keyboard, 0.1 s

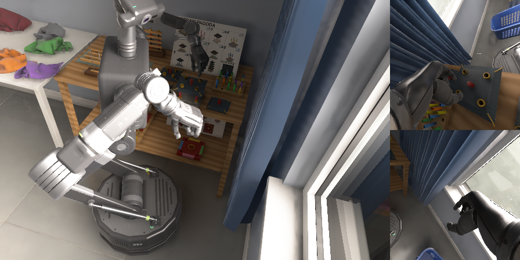R 26 629 621, 0 100 0, 98 0 21, 23, tips 15 20 125, 15 73 125, 7 44 74, -10 40 66, -22 39 59. L 75 838 1284, 0 100 0, -50 0 87, 23, tips 15 -20 124, 15 -73 126, 7 -44 70, -10 -40 62, -22 -39 55. Base. Camera 1757, 6 70 71, 100 -8 0

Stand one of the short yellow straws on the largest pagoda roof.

R> d1 L> d19 r2 w15 e2 x1 ring 0 0 1 little 1 0 1
